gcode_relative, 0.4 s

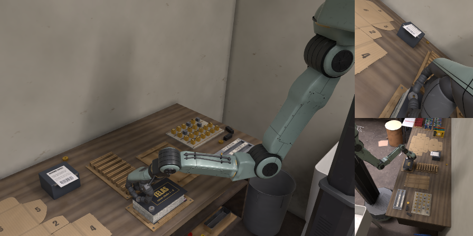R 382 504 50, 0 1 -100, 96 26 0, 5, tips 22 38 128, 25 71 131, 8 54 75, -13 51 67. Base. Camera -426 928 899, 71 -51 -48, -57 -82 3

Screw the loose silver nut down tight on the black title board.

G91 G1 X-1.9 Y-1.6 Z0.8 A-0.1 B0.2 C-26.0 S0.0
